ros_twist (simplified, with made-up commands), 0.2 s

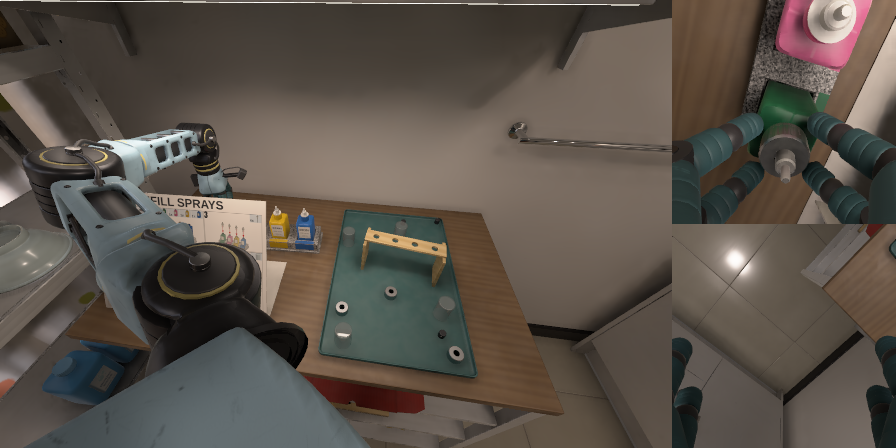R 536 -189 354, 0 0 -100, 0 100 0, 112, tips 19 -66 131, 19 66 131, -19 66 131, -19 -66 131. L 164 736 119, 0 0 -100, -41 -91 0, 27, tips 19 22 131, 19 -21 131, -19 -21 131, -19 21 131. Base. Head 55 43. Camera 100 70 606, 42 60 -68, 82 -58 0

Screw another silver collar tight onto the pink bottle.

right_twist: {linear: {x: 0.000, y: 0.000, z: 0.000}, angular: {x: 0.00, y: 0.00, z: 0.00}}
right_gripper: {position: 0.112}
right_thumb: {thumb_x: 0.000, thumb_y: 0.000, thumb_z: 0.000}
right_index: {index_x: 0.000, index_y: 0.000, index_z: 0.000}
right_middle: {middle_x: 0.000, middle_y: 0.000, middle_z: 0.000}
right_ring: {ring_x: 0.000, ring_y: 0.000, ring_z: 0.000}
left_twist: {linear: {x: 0.000, y: 0.001, z: 0.019}, angular: {x: 0.00, y: 0.00, z: 0.00}}
left_gripper: {position: 0.025}
left_thumb: {thumb_x: 0.000, thumb_y: -0.007, thumb_z: -0.001}
left_index: {index_x: 0.000, index_y: 0.005, index_z: 0.003}
left_middle: {middle_x: 0.000, middle_y: 0.013, middle_z: -0.005}
left_ring: {ring_x: 0.000, ring_y: 0.000, ring_z: 0.000}
cmd_vel: {linear: {x: 0.000, y: 0.000}, angular: {z: 0.00}}
head: {pan: 0.00, tilt: 0.00}
